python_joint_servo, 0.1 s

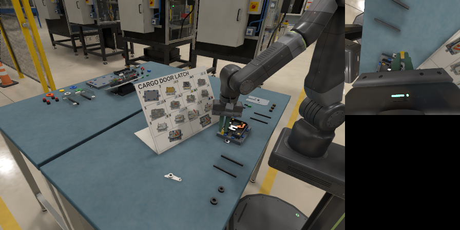R joints -48 25 106 0 49 -71, 361 238 101, 0 0 -100, 87 49 0, 10. Torso joints 487. Base. Camera 141 887 553, 51 -69 -52, -80 -60 2
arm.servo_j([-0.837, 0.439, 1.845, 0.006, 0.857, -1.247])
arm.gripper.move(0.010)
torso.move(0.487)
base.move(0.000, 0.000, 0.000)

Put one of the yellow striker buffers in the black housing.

arm.servo_j([-0.734, 0.401, 1.920, 0.000, 0.820, -1.036])
arm.gripper.move(0.000)
